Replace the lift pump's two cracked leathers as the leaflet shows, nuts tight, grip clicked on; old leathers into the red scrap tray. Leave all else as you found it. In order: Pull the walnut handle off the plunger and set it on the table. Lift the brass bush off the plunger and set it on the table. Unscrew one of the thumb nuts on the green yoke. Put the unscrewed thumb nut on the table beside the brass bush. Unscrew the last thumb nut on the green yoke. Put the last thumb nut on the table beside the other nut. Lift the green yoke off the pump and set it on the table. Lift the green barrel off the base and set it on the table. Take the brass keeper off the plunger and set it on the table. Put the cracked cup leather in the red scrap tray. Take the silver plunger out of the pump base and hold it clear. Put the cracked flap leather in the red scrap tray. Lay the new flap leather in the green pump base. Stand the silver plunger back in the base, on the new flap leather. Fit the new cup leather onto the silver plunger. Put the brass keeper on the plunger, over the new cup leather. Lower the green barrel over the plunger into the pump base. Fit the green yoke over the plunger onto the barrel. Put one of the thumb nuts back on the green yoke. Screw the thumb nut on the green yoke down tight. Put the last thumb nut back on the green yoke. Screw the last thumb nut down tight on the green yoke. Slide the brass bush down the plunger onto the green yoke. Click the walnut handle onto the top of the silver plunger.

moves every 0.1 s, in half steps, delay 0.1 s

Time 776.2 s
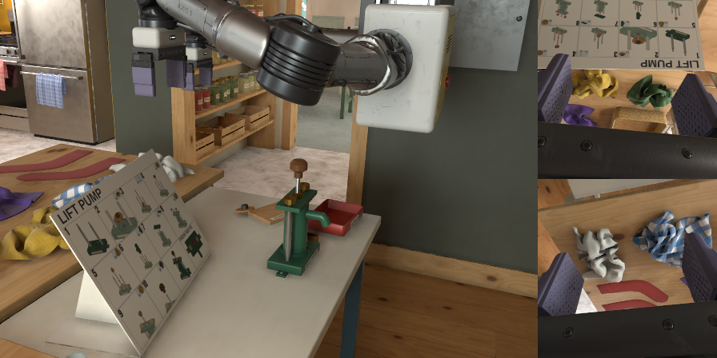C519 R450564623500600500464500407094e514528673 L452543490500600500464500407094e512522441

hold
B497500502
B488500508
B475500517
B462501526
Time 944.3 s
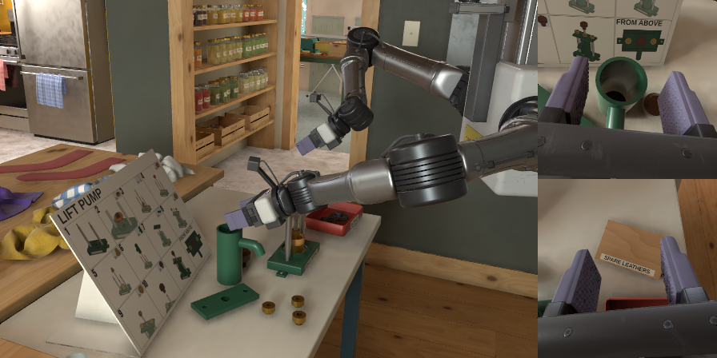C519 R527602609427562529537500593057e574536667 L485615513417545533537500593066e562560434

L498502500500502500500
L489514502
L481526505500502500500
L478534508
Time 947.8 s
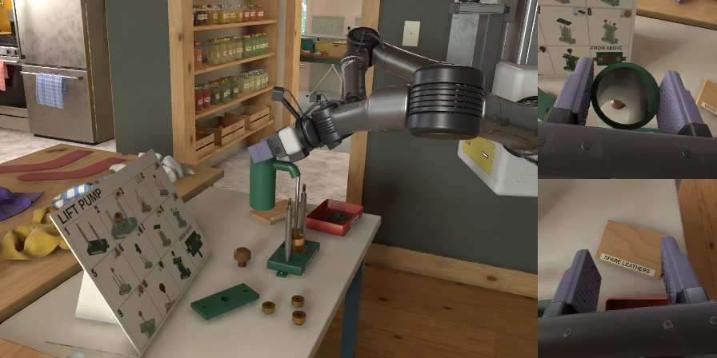C519 R527602609427562529537500593057e574536667 L498578524418546534538500593058e566533436

L561428552500498502500
L562442559
L558456560
L544482547502500500500
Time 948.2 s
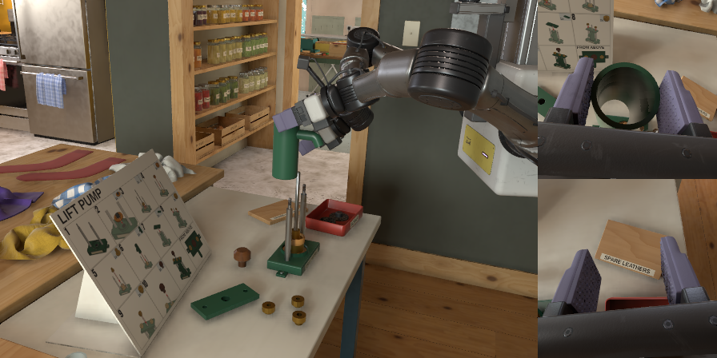C519 R527602609427562529537500593057e574536667 L511564534417546533537501593058e566522442

L529508532
L513540517e480514521
L505564507e475532514
L500586500e470552510
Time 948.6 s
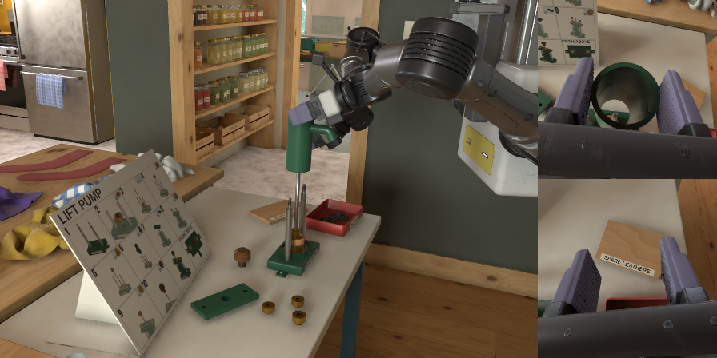C519 R527602609427562529537500593057e574536667 L517566541417545533537500593058e563521448

L500598498e468564510
L500602500
L502602500
L500594500
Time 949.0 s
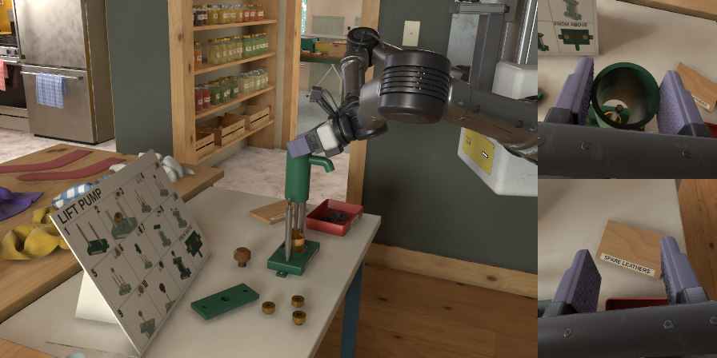C519 R527602609427562529537500593057e574536667 L517585541417545533537500593058e556534450

L500580500
L500560498
L500542498
L500520500
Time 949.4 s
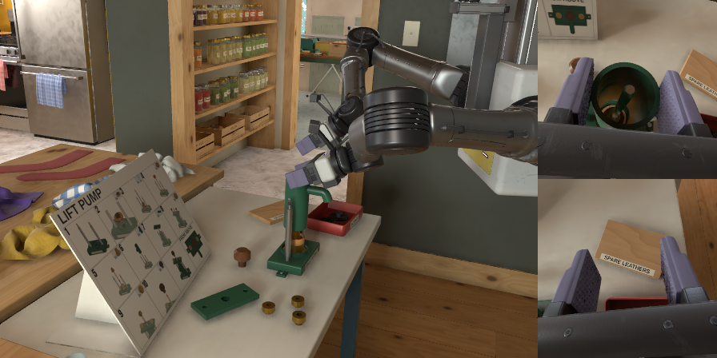C519 R527602609427562529537500593057e574536667 L517603541417545533537500593058e552547452

L500506500
hold
hold
L500506500
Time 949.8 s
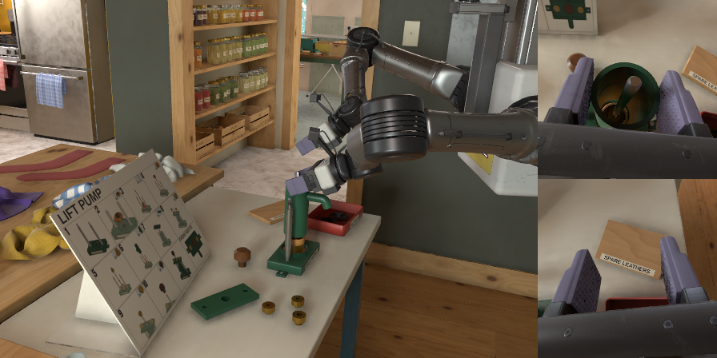C519 R527602609427562529537500593057e574536667 L517606541417545533537500593058e552549453

L500514500
L500524500
L500528500500500498500
L500530500e496516509
